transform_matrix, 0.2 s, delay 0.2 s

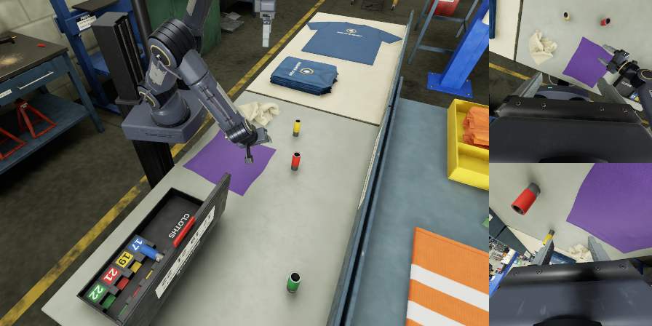R 446 -240 131, 29 59 -75, -92 -3 -38, 67. L 442 -61 472, 0 0 -100, 0 -100 0, 110. Base. Camera 487 -1035 855, -9 68 -73, 99 12 -1
right matrix: 0.251 -0.923 0.292 0.446 -0.805 -0.031 0.592 -0.240 -0.538 -0.384 -0.751 0.131; gripper: 0.067
left matrix: 1.000 0.000 -0.001 0.442 0.000 -1.000 0.002 -0.061 -0.001 -0.002 -1.000 0.472; gripper: 0.110
base: 0.000 0.000 0.000

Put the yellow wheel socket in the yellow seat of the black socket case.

right matrix: 0.052 -0.963 0.264 0.510 -0.712 0.150 0.686 -0.157 -0.700 -0.223 -0.678 0.130; gripper: 0.070
left matrix: 1.000 0.000 -0.001 0.442 0.000 -1.000 0.001 -0.061 -0.001 -0.001 -1.000 0.472
